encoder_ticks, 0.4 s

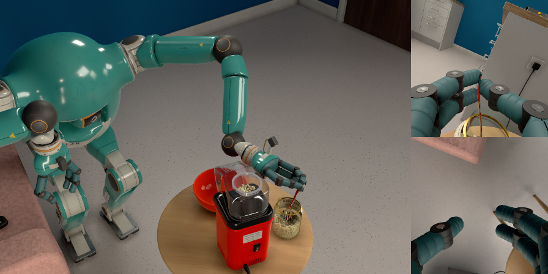R joints 140 77 -70 109 112 -104 -42, 501 -192 221, -5 -1 -100, -33 94 1, 34, tips 0 -26 145, 12 25 147, -12 25 147. L joints -40 143 52 92 -10 -59 -114, 784 350 154, 98 18 -3, 18 -93 33, 0, tips 0 6 144, 12 -6 145, -12 -6 145. Torso joints 142. Camera 1370 -345 1024, -65 44 -62, 57 82 -2
3639,2927,1251,3293,3327,862,1566,34,0,-26,145,12,25,147,-12,25,147,1589,3676,2639,3096,1931,1375,748,0,0,6,144,12,-6,145,-12,-6,145,142

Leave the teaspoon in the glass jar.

3639,2926,1251,3293,3327,862,1566,34,0,-26,145,12,25,146,-12,26,147,1571,3687,2638,3085,1920,1369,775,0,0,-14,133,12,13,135,-12,12,136,142
